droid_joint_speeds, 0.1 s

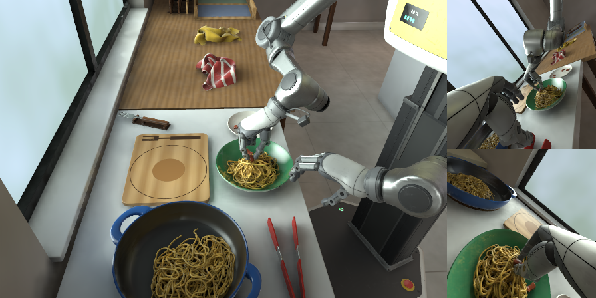R joints 22 39 -73 122 -6 -92 96, 451 -144 74, 0 0 -100, 97 -26 0, 1, tips 16 38 134, 17 63 136, 7 48 70, -11 45 62. L joints 12 55 -58 132 28 -25 9, 416 83 157, 18 -39 -90, -38 82 -43, 69, tips 12 -8 134, 25 -94 135, 6 -94 135, -12 -94 131. Torso joints 815. Base. Camera 816 466 705, -31 -69 -65, -92 40 2

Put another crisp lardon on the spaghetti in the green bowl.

[-0.04, -0.02, -0.02, -0.10, -0.05, 0.09, 0.02, 1.00, 0.000, 0.000, 0.000, 0.000, 0.000, 0.000, 0.000, 0.000, 0.000, 0.000, 0.000, 0.000, 0.00, 0.00, 0.00, 0.00, 0.00, 0.00, 0.00, 0.33, 0.000, 0.000, 0.000, 0.000, 0.000, 0.000, 0.000, 0.000, 0.000, 0.000, 0.000, 0.000, 0.000, 0.000, 0.000, 0.00]
